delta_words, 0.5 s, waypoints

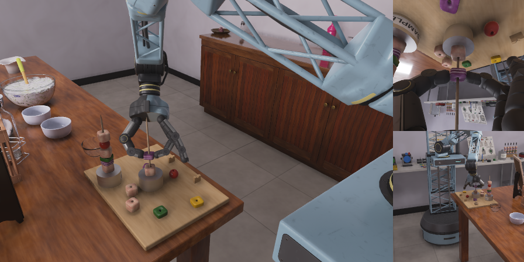R -122 477 711, 3 83 -56, 100 -2 3, 25, tips 0 -27 157, 30 101 173, 0 22 160, -30 99 174. Camera 594, 1 48 88, 100 -2 0

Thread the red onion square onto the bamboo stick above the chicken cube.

R down 28 away 1 tipaway 0 close 15t500503499i500500500m500496498r500500500
